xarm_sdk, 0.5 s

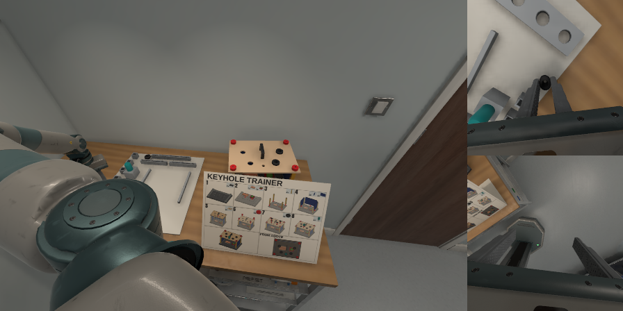R 467 -232 502, 0 0 -100, 0 -100 0, 128. L 27 876 43, -1 1 -100, -100 6 1, 25. Base. Head 47 41. Camera 109 65 720, 51 55 -66, 74 -68 0
right.set_servo_cartesian([466.7, -232.3, 502.1, -179.9, 0.1, 0.0])
right.set_gripper_position(850)
left.set_servo_cartesian([27.5, 876.2, 43.4, 179.7, 0.3, -93.7])
left.set_gripper_position(164)
base.move(0.0, 0.0, 0.0)
head.move(47.4, 41.0)

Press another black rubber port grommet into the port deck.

right.set_servo_cartesian([466.8, -233.0, 501.9, -179.8, 0.0, 0.0])
left.set_servo_cartesian([109.8, 822.3, 99.2, 180.0, 0.2, -93.6])
left.set_gripper_position(107)
